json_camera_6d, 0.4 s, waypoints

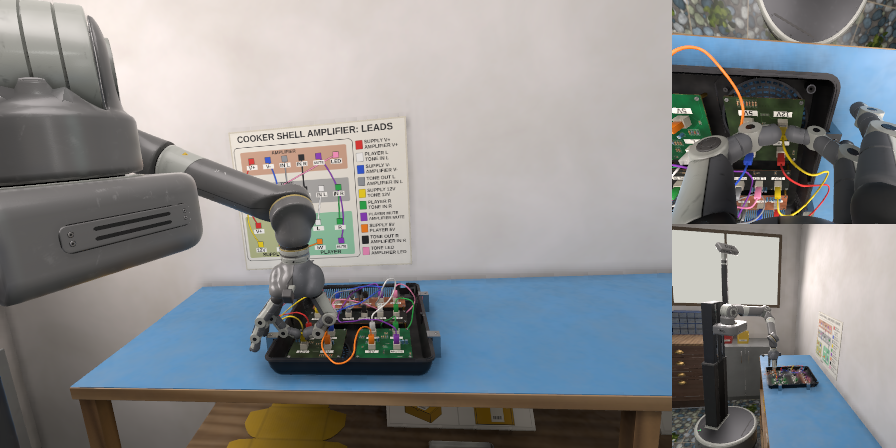R -73 242 793, 5 97 24, -99 2 14, 4, tips 0 -15 158, 30 95 176, 0 12 160, -30 95 176. Base. Camera 437, -8 -98 -19
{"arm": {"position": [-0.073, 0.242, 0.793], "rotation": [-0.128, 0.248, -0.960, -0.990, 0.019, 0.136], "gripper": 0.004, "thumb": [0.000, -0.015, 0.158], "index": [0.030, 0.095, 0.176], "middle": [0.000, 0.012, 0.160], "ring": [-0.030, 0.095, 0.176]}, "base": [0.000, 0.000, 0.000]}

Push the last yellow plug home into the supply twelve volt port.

{"arm": {"position": [-0.073, 0.245, 0.794], "rotation": [-0.131, 0.199, -0.971, -0.990, 0.021, 0.138], "gripper": 0.000, "thumb": [0.000, -0.005, 0.151], "index": [0.030, 0.095, 0.176], "middle": [0.000, -0.006, 0.149], "ring": [-0.030, 0.094, 0.176]}, "base": [0.000, 0.000, 0.000]}
